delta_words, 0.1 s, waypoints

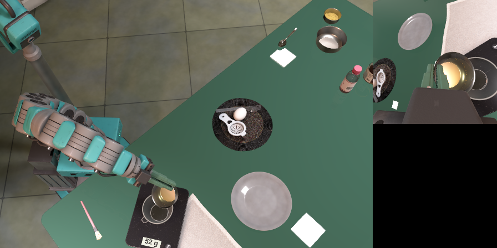R -89 1039 336, 69 71 -14, -61 46 -65, 5. Camera 1945, -3 89 46, 100 4 0

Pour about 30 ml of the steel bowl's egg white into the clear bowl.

R left 1 up 1 near 1 tipaway 2 tipright 1 close 5
